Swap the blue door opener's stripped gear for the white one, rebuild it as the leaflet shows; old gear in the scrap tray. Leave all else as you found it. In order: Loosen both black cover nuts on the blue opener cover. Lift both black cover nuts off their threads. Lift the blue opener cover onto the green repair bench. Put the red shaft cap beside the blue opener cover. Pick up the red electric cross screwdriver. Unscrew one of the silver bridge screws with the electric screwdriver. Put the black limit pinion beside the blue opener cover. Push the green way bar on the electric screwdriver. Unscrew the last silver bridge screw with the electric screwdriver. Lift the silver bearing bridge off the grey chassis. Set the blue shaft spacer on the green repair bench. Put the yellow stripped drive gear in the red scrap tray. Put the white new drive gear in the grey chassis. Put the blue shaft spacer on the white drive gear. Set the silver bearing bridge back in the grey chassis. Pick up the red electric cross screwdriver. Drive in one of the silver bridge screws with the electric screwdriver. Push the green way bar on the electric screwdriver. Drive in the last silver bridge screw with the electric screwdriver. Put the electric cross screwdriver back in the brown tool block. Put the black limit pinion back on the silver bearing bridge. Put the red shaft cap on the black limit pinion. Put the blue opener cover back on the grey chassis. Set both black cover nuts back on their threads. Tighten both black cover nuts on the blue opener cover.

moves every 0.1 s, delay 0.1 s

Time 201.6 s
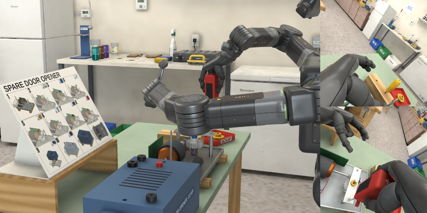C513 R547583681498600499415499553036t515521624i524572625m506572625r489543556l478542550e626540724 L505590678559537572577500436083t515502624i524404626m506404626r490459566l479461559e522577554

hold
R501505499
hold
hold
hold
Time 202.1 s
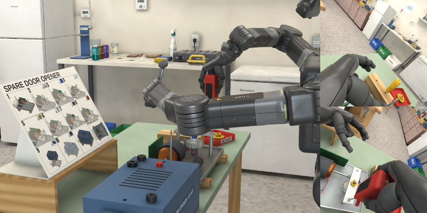C513 R547584681498600499415499553036t515521624i524572625m506572625r489543556l478542550e626541724 L505590678559537572577500436083t515502624i524404626m506404626r490459566l479461559e522577554

hold
R501505499
hold
hold
hold
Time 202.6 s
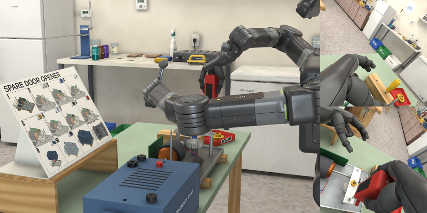C513 R547584681498600499415499553036t515521624i524572625m506572625r489543556l478542550e626541724 L505590678559537572577500436083t515502624i524404626m506404626r490459566l479461559e522577554

R502505499
hold
R501505499
R501506499
hold
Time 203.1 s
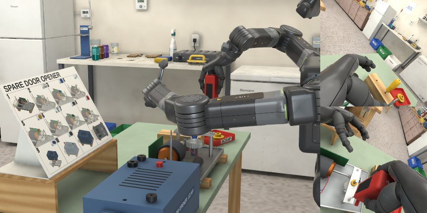C513 R547584681498600499415499553036t515521624i524572625m506572625r489543556l478542550e626541724 L505590678559537572577500436083t515502624i524404626m506404626r490459566l479461559e522577554

hold
hold
hold
R501506499
hold
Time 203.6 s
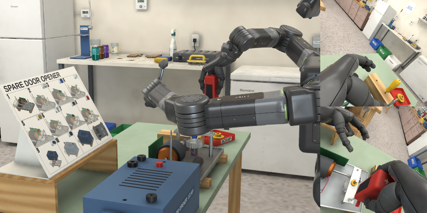C513 R547585681499600499415500553036t515521624i524572625m506572625r489543556l478542550e626541724 L505590678559537572577500436083t515502624i524404626m506404626r490459566l479461559e522577554

hold
hold
hold
R502504499500501500500
Rt508534488i497483495
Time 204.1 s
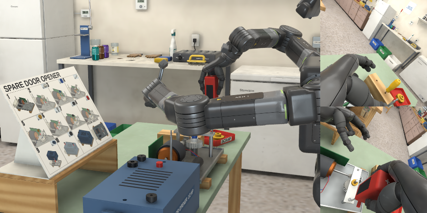C513 R547585681499600499415500553036t512521624i525571625m507573625r489543556l478542550e626541724 L505590678559537572577500436083t515502624i524404626m506404626r490459566l479461559e522577554

hold
hold
Rt512534489m498480493
hold
Rt514535489
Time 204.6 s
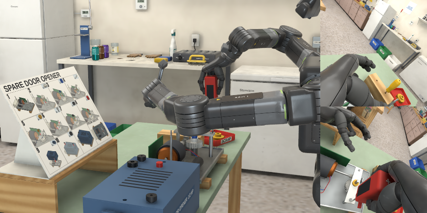C513 R547585680499600498414500552035t510521623i524570625m508574626r489544556l478542550e626541724 L505590678559537572577500436083t515502624i524404626m506404626r490459566l479461559e522577554

hold
hold
R502500500502496500500t514535488
R502497499502489500500
R502495499501486500500
